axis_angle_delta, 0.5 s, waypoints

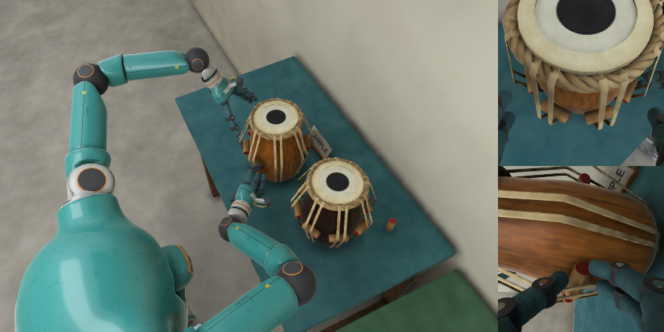R 509 215 896, 75 64 -18, 4 -31 -95, 22, tips 0 -21 145, 12 15 145, -12 22 147. L 550 368 1006, 38 -40 -84, -73 -68 0, 126, tips 0 75 146, 12 -74 147, -12 -74 147. Base. Camera 204 -412 1919, 23 53 -81, 87 -49 -7

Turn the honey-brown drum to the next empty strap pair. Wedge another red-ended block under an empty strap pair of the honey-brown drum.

right position: -6.0 -12.6 1.5; rotation: 0.04 -0.30 0.95 10.2; gripper: 4.3; thumb: 0.0 -1.0 0.0; index: 0.0 1.3 0.2; middle: 0.0 0.8 0.0
left position: -4.2 -3.0 3.1; rotation: 0.00 0.01 1.00 26.8; thumb: 0.0 -0.1 0.0; index: 0.0 0.0 0.0; middle: 0.0 -0.1 -0.1
base: 0.0 0.0 0.0
